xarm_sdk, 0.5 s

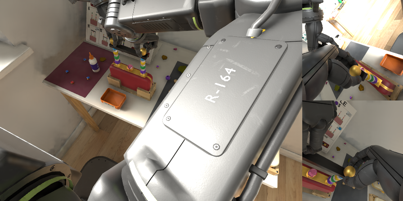R 529 -35 257, 0 0 -100, 98 -19 0, 20, tips 13 22 104, 20 55 106, 5 54 105, -8 33 55, -18 33 50. L 530 87 257, 0 0 -100, 39 92 0, 19, tips 12 -23 104, 20 -54 105, 5 -54 105, -8 -34 55, -18 -33 49. Base. Camera 149 -220 644, 47 17 -87, 41 -91 4
right.set_servo_cartesian([529.2, -34.8, 257.5, 179.9, 0.0, 79.1])
right.set_gripper_position(210)
right.move_thumb(12.8, 21.8, 104.4)
right.move_index(20.4, 54.5, 105.6)
right.move_middle(5.4, 54.0, 105.2)
right.move_ring(-7.9, 33.4, 55.1)
right.move_little(-18.2, 32.7, 50.0)
left.set_servo_cartesian([530.2, 86.6, 256.6, -180.0, -0.3, 157.2])
left.set_gripper_position(202)
left.move_thumb(12.4, -22.6, 104.1)
left.move_index(20.0, -54.5, 105.4)
left.move_middle(5.2, -54.1, 104.7)
left.move_ring(-8.0, -34.3, 54.9)
left.move_little(-18.2, -33.3, 49.5)
base.move(0.0, 0.0, 0.0)

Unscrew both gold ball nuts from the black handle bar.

right.set_servo_cartesian([528.0, -35.3, 257.2, 180.3, 0.2, 126.9])
right.set_gripper_position(17)
right.move_thumb(13.8, 39.3, 99.3)
right.move_index(18.3, 43.5, 102.3)
right.move_middle(4.5, 45.8, 102.0)
right.move_ring(-7.9, 33.4, 51.7)
right.move_little(-17.4, 32.7, 46.1)
left.set_servo_cartesian([529.3, 86.6, 256.6, -180.7, -0.1, 205.1])
left.set_gripper_position(9)
left.move_thumb(14.3, -39.9, 98.8)
left.move_index(18.3, -43.1, 102.2)
left.move_middle(4.4, -46.4, 101.5)
left.move_ring(-8.0, -34.2, 50.8)
left.move_little(-17.7, -33.4, 46.1)
base.move(0.1, 0.0, 0.0)
